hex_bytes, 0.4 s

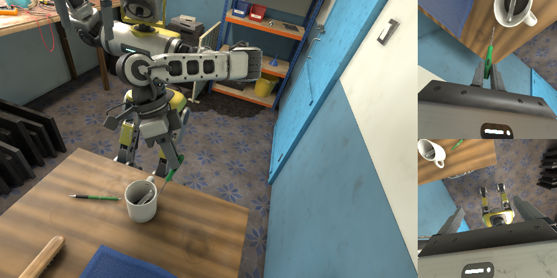R -270 202 570, 0 100 0, -96 0 29, 110. L -18 377 326, 42 88 -24, -5 29 96, 15. Camera 593, 11 67 73, 99 -16 0

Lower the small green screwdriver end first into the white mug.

8008008008008008000009D475A6C3768684A2DFED
